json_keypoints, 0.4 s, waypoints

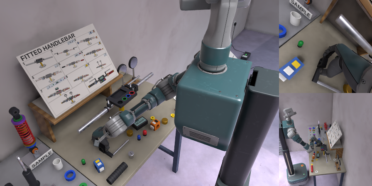R 488 38 33, 0 0 -100, 99 -17 0, 44, tips 15 17 125, 24 76 126, 7 77 126, -10 40 66, -21 39 59. Base. Camera -35 569 924, 39 -68 -62, -88 -47 -3
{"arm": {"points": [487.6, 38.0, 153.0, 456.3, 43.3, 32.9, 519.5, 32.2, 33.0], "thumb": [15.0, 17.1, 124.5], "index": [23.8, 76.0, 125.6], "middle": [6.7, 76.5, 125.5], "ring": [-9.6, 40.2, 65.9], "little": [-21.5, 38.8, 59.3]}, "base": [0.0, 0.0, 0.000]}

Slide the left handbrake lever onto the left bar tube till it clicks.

{"arm": {"points": [488.0, 37.7, 152.3, 463.9, 41.8, 32.2, 512.7, 32.8, 32.3], "thumb": [15.1, 23.8, 124.5], "index": [23.8, 66.8, 125.6], "middle": [6.6, 68.0, 125.5], "ring": [-9.6, 40.3, 65.5], "little": [-21.3, 38.9, 59.4]}, "base": [0.2, 0.1, 0.001]}
